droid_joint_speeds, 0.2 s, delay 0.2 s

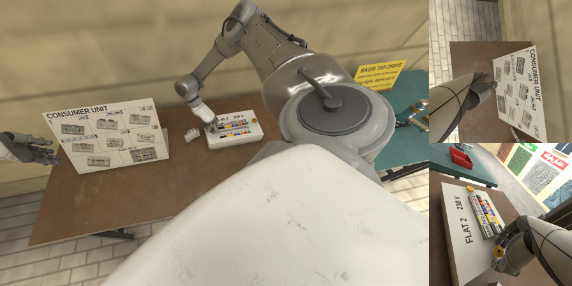R joints 74 52 -124 69 -56 73 8, 493 -380 79, 1 0 -100, -99 -12 -1, 32, tips 15 27 134, 26 75 135, 7 75 135, -11 44 71. L joints 42 38 -20 101 -116 92 -50, 617 83 354, 15 -88 -45, -27 -48 84, 40, tips 30 -104 101, 29 -155 104, 5 -166 111, -19 -156 105. Torso joints 937. Base. Head -43 58. Camera 104 -48 761, 38 -36 -85, -69 -73 0

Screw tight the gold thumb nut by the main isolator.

[0.00, 0.00, 0.00, 0.00, 0.00, 0.00, 0.00, 0.71, -0.001, 0.006, 0.000, 0.000, -0.010, 0.000, 0.000, -0.010, 0.000, 0.000, 0.000, 0.000, 0.00, 0.00, 0.00, 0.00, 0.00, 0.00, 0.00, 0.62, 0.000, 0.000, 0.000, 0.000, 0.000, 0.000, 0.000, 0.000, 0.000, 0.000, 0.000, 0.000, 0.000, 0.000, 0.000, 0.00, 0.00, 0.00]
